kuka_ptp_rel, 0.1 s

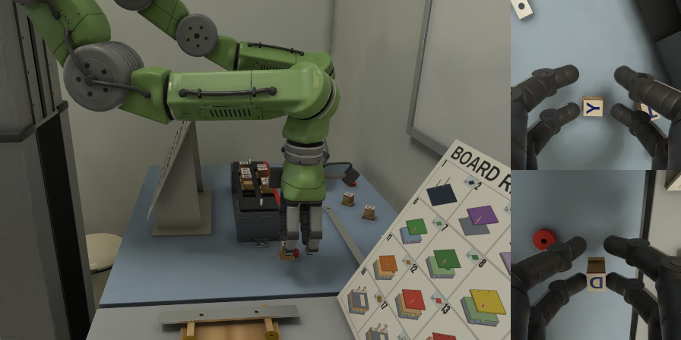R joints 11 -21 39 76 142 115 -138, 404 -263 63, -1 0 -100, -2 -100 0, 13, tips 18 -14 146, 18 14 146, -18 15 146, -18 -15 147. L joints -2 6 36 40 56 -110 10, 493 100 56, -16 -34 -93, -90 44 0, 28, tips 19 22 147, 18 -22 147, -18 -22 146, -18 22 146. Torso joints 834. Base. Camera 259 -884 434, 11 93 -36, 99 -11 2

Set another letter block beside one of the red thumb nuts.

R: PTP_REL {A1 0.01, A2 -0.07, A3 0.04, A4 0.06, A5 0.00, A6 0.01, A7 -0.01}
R: GRIP(13.2)
L: PTP_REL {A1 0.00, A2 -0.10, A3 0.08, A4 0.07, A5 0.02, A6 -0.04, A7 0.03}
L: GRIP(28.2)
